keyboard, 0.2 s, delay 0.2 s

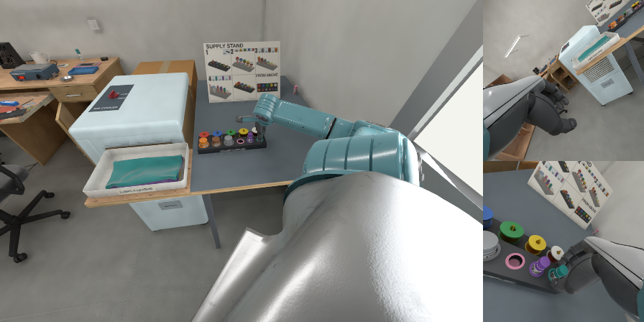R 79 472 610, 0 100 5, 18 -5 98, 27, tips 15 26 124, 22 68 125, 4 68 125. L -412 377 -88, -10 97 22, 40 25 -88, 32, tips 15 -23 124, 21 -70 125, 4 -70 125. Base. Head -59 46. Camera 524, 0 72 70, 100 0 0

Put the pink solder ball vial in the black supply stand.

R> r13 L> x1
